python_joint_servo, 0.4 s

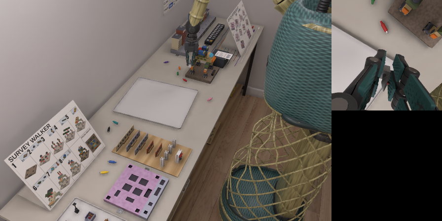R joints 132 9 -2 118 -18 -14 87, 630 -292 190, 0 0 -100, -98 -21 0, 15. Torso joints 797. Base. Camera 292 1290 1188, 23 -72 -66, -95 -30 1
arm.servo_j([2.297, 0.159, -0.039, 2.053, -0.312, -0.244, 1.514])
arm.gripper.move(0.015)
torso.move(0.797)
base.move(0.000, 0.000, 0.000)

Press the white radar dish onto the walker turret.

arm.servo_j([2.403, 0.289, -0.179, 2.081, -0.315, -0.296, 1.528])
arm.gripper.move(0.000)
